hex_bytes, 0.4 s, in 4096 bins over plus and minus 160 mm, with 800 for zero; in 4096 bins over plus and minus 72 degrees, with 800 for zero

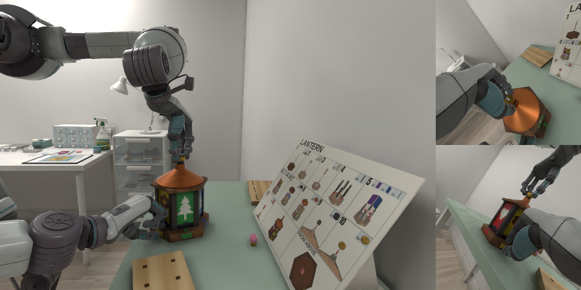R -156 340 579, 44 74 51, 48 -67 57, 0, tips 21 44 153, 24 73 155, 9 54 93. L -106 148 649, 1 100 0, -24 0 -97, 24, tips 22 -35 154, 34 -80 155, 9 -79 155. Base. Camera 371, 0 18 98, 100 -2 0

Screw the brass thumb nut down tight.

800800800800800800FFF800800800800800800800800800802806803800800800F3580C77F7E67FA84F7F680083D7EC800800800
